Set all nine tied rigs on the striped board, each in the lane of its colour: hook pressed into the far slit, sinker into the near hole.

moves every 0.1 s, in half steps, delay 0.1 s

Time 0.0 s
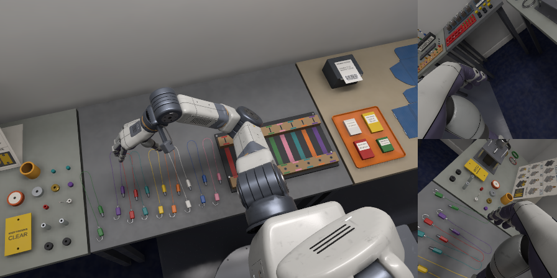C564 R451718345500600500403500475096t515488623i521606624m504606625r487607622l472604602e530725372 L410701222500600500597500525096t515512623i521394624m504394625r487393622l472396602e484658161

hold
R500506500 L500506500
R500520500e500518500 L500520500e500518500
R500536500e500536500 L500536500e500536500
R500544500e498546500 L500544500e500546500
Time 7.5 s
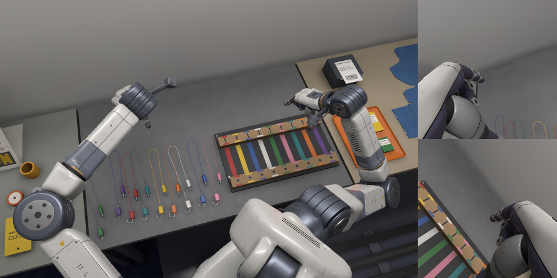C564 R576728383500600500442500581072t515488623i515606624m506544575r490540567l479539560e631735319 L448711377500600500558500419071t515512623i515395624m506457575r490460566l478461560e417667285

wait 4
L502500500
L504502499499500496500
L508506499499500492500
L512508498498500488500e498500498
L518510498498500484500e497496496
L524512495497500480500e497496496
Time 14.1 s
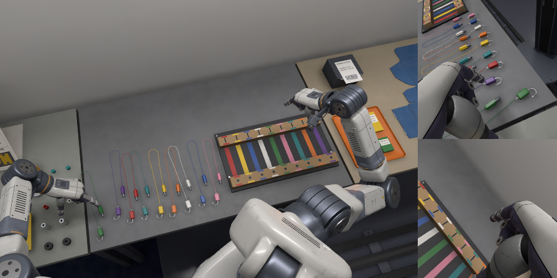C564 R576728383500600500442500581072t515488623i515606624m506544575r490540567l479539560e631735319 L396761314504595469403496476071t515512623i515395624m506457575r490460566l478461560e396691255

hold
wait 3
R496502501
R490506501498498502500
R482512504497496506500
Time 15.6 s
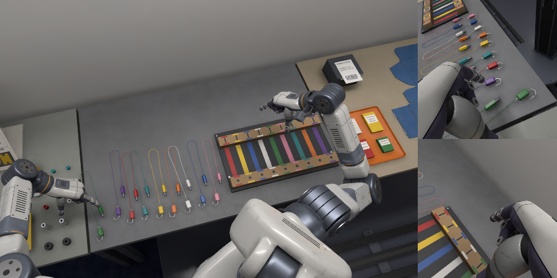C564 R556737385481597486431496572072t515488623i515606624m506544575r490540567l479539560e622742324 L396761314504595469403497476071t515512623i515395624m506457575r490460566l478461560e396691256

R393528496485478524500e445528527
R382526493485478526500
R373524487485476526500
R364518480485474526500
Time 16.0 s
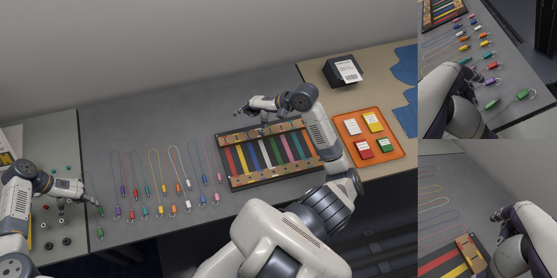C564 R534743383468591472422491562072t515488623i515606624m506544575r490540567l479539560e612748329 L396761314504595469403497476071t515512623i515395624m506457575r490460566l478461560e396691256

R357512473485472524500e426518538
R352508463487472522500e425510540
R351504453488470520500e423506541
R351498443488470518500e417502541
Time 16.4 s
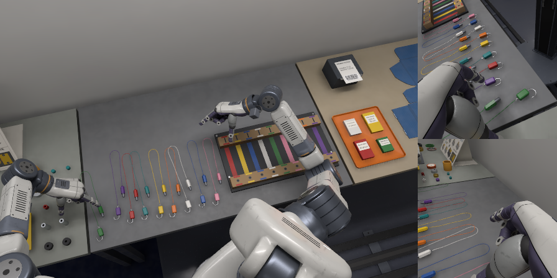C564 R505745377462582457413484546072t515488623i515606624m506544575r490540567l479539560e597751337 L396761314504595469403496476071t515512623i515395624m506457575r490460566l478461560e396691256

R352494435490468515500e415496542
R357494428492468513500e415488542
R360494420495468509500e415480542
R370496414497470506500e414474540
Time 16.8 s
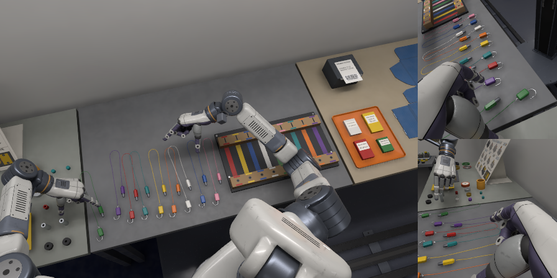C564 R476744363466575443406478526072t515488623i515606624m506544575r490540567l479539560e580750346 L396761314504595469403497476071t515512623i515395624m506457575r490460566l478461560e396691256

R382498413500472502500e416468537
R394504413502474500500e420464535
R404508414506474497500e422458533
R414516417507476495500e425454530
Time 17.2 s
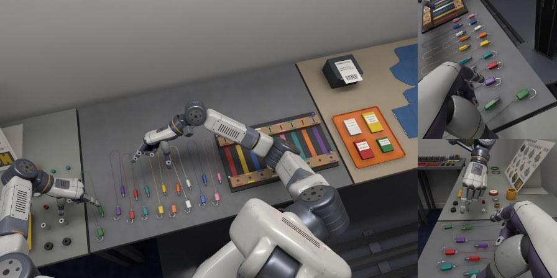C564 R453744345478575437403477507072t515488623i515606624m506544575r490540567l479539560e563744354 L396761314504595469403497476071t515512623i515395624m506457575r490460566l478461560e396691256

R425520423511478494500e431450525
R439526433513482492500e436450523
R448528444515484492500e440448520
R458532455515486492500e446448517
